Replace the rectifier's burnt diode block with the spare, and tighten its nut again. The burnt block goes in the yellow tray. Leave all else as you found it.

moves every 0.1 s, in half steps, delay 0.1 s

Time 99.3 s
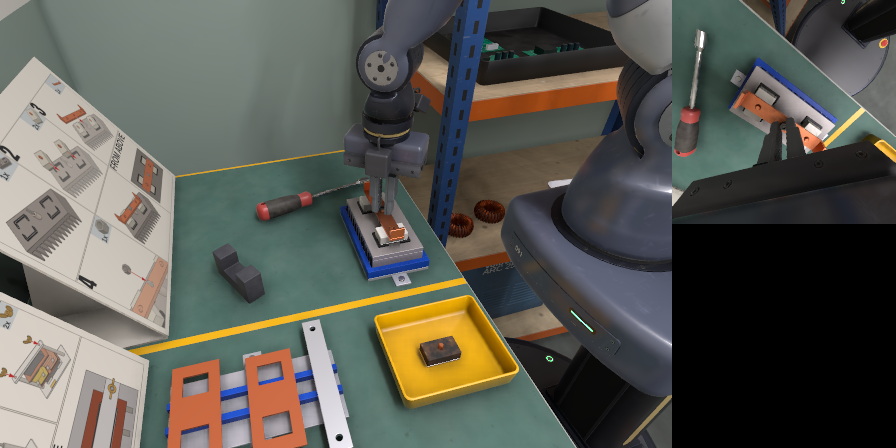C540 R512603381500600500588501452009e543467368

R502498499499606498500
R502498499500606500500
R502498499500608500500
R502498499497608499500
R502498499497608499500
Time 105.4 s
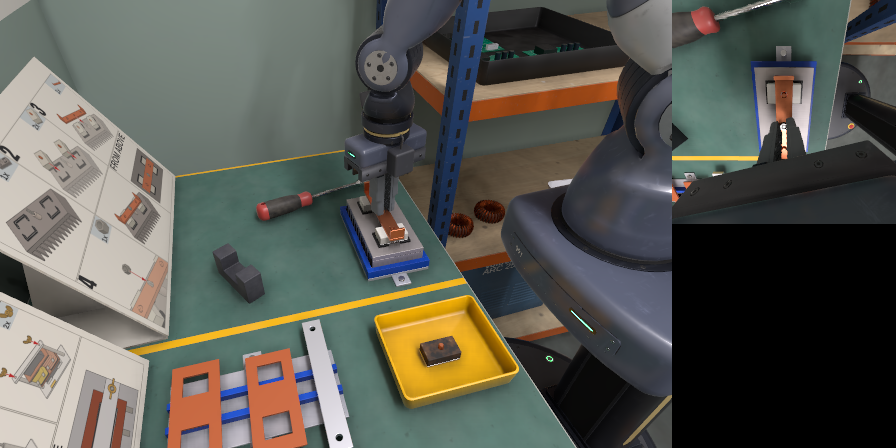C540 R512603381500600500586500551009e543467368

R502500499500526500500
R502500499500568500500
R502500499500596500500
R502500499499606498500
R502500499499606498500
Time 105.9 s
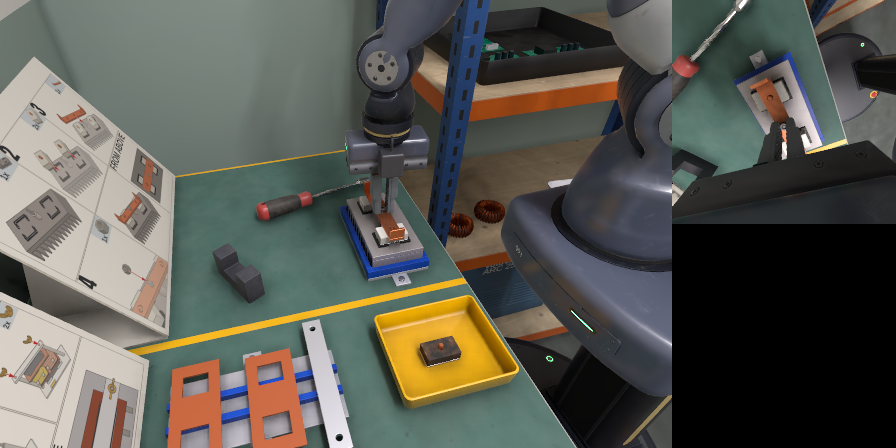C540 R512603381500600500600500491009e543467368

R502500499499608498500
R502500499500608500500
R502500499500606500500
R502500499499606498500
R502500499499608498500
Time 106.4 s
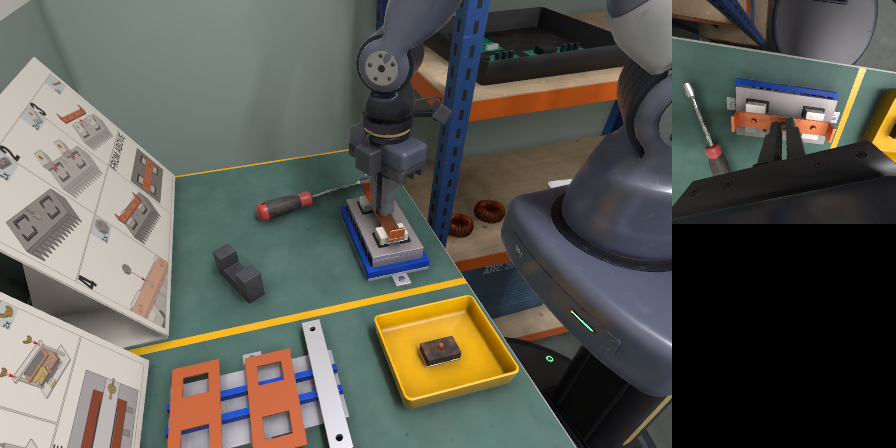C540 R512603381500600500554500416009e543467368

R500500500500608500500
R500500500500608500500
R500500500500608500500
R500500500500606500500
R500500500498606501500
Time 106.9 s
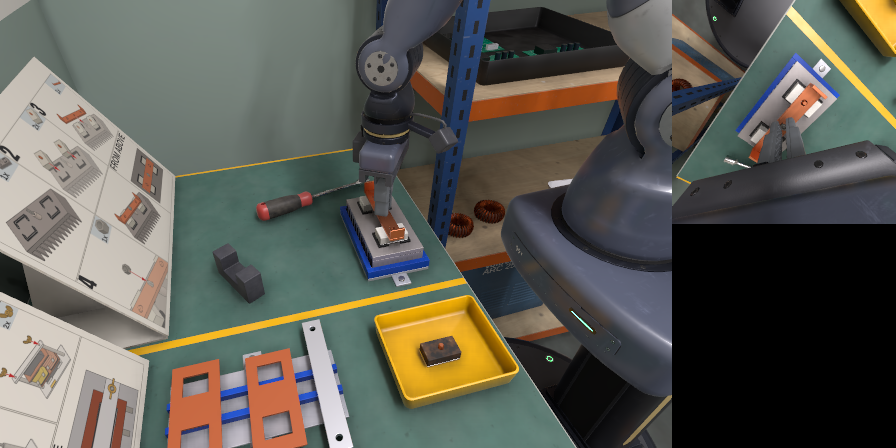C540 R512603381500600500449500414009e543467368

R501500502498608501500
R501500502500606500500
R501500502499606498500
R503500501499606498500
R503500501500608500500
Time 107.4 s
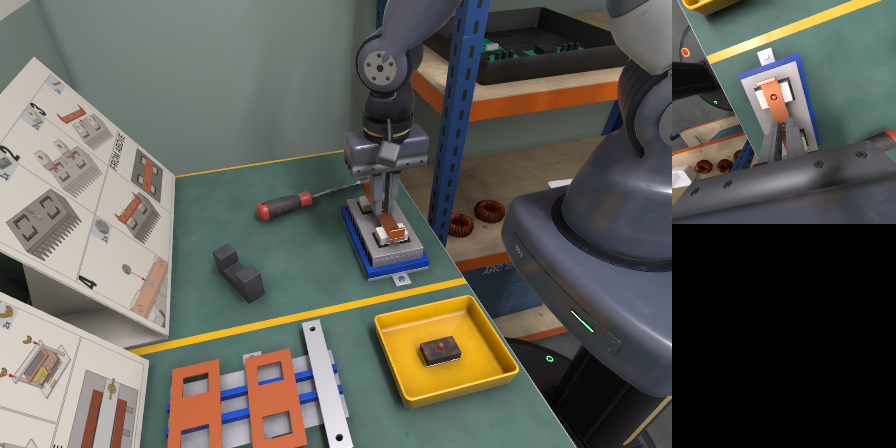C540 R512603381500600499401500487009e543467368

R503500501502608499500
R503500501501606497500
R503500501499606498500
R503500501500608500500
R503500501500608500500
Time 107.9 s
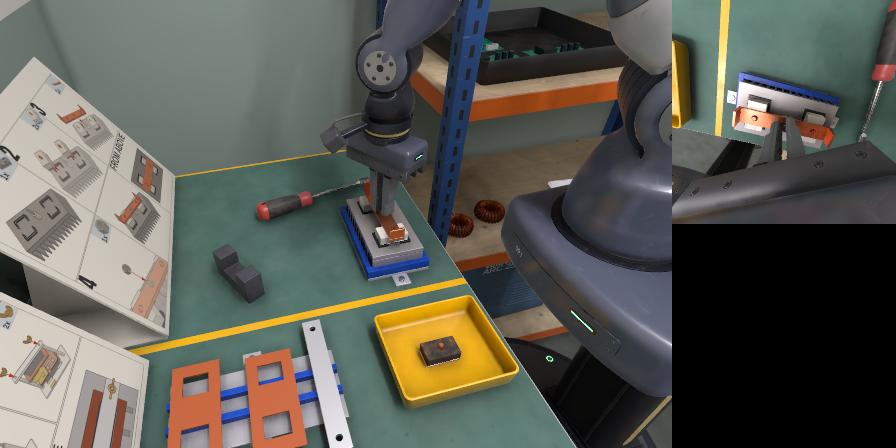C540 R512603381500600499436500577009e543467368

R503500501501608497500
R503500501499582498500
R503500501500540500500
hold
hold
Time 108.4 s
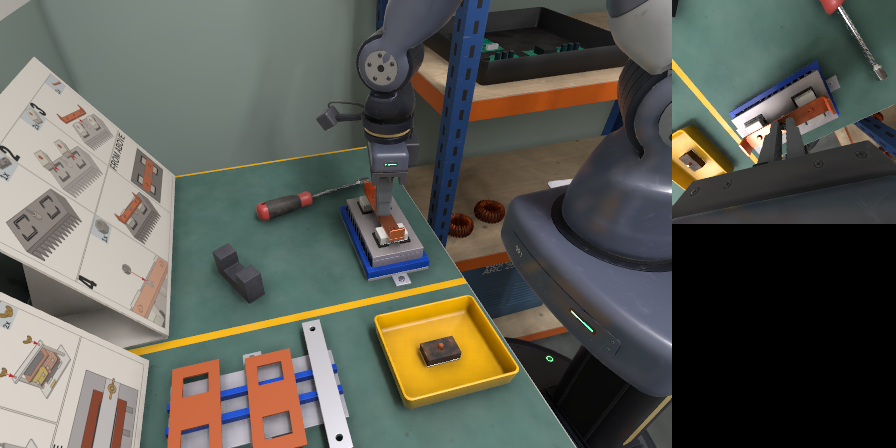C540 R512603381499600500500500600009e543467368

R503500501499500498510
R503500501499500498506
hold
R500500500
R500500500500492500500
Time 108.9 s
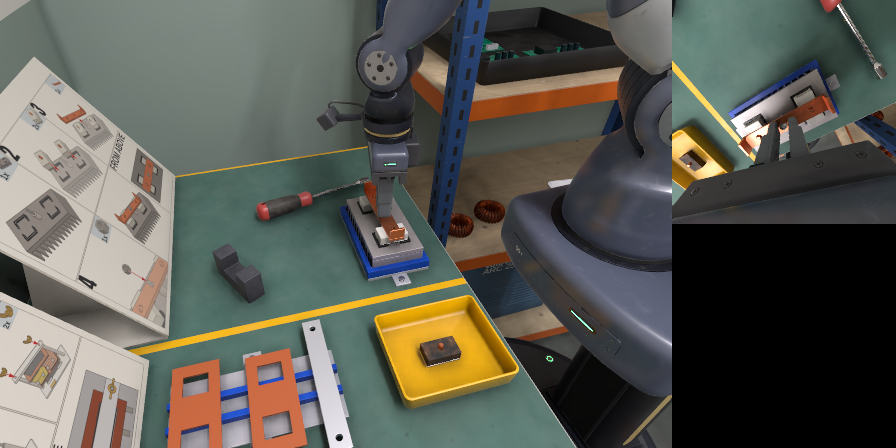C540 R512603381500600499500501600015e543467369

R500500500501454502500
R500498500501414502500
R500498500500396500500
R500500500500392500500
R502500499501394502500
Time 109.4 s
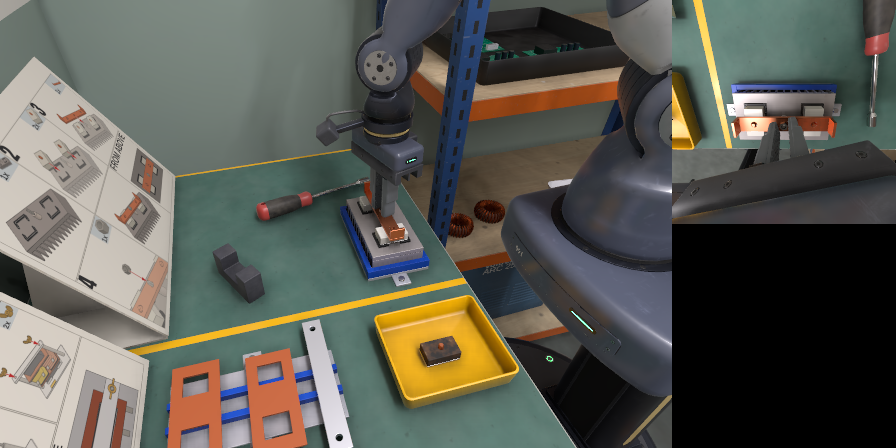C540 R512603381500600500441500580015e543467368

R502500499501394502500
R500498500500392500500
R500500500500392500500
R500500500500394500500
R502500499500394500500
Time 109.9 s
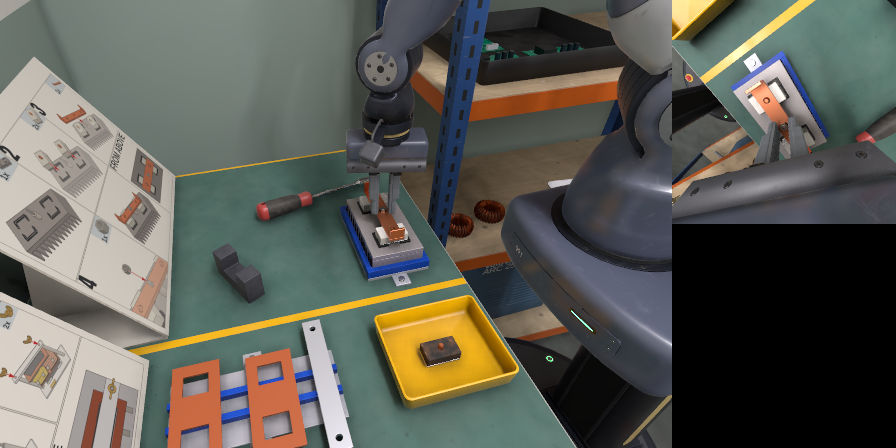C540 R512603381500600500400500493015e543467368

R500498500500392500500
R500498500498392501500
R500500500498392501500
R503500501501392502500
R503500501501392502500
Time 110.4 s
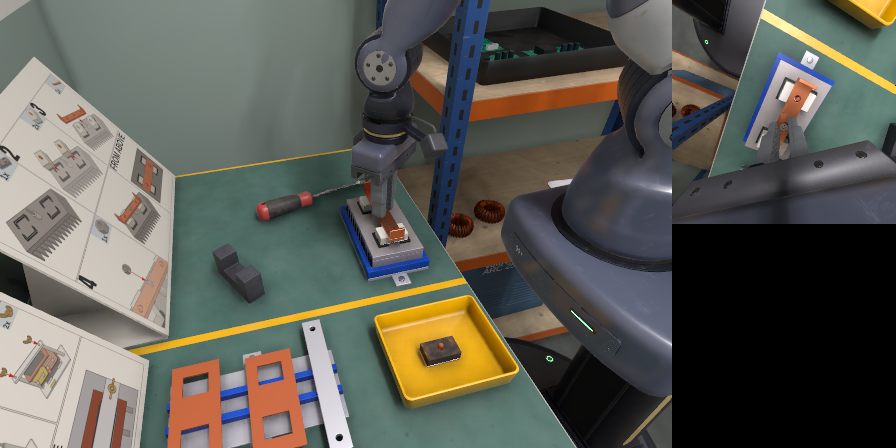C540 R512603381500600499453500412015e543467368

R500500500500394500500
R500500500500394500500
R500498500500392500500
R500498500501392502500
R500500500501392502500
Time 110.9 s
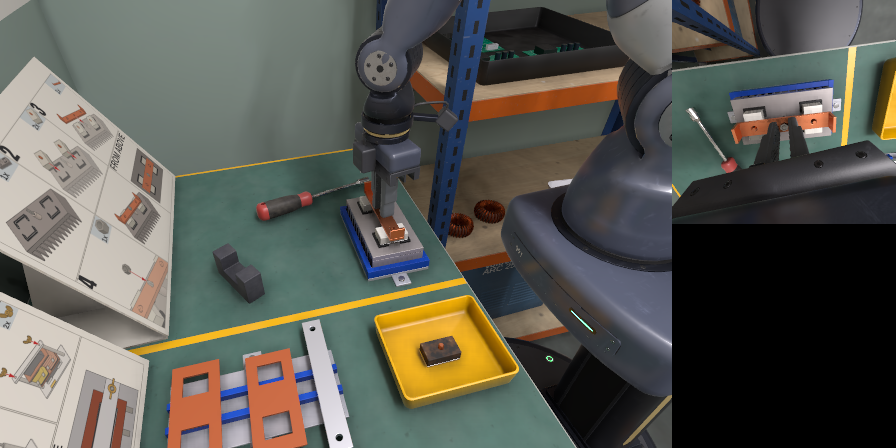C540 R512603381500600500549500413015e543467368

R502500499500394500500
R502500499500392500500
R500500500500392500500
R500500500500392500500
R500498500501392502500
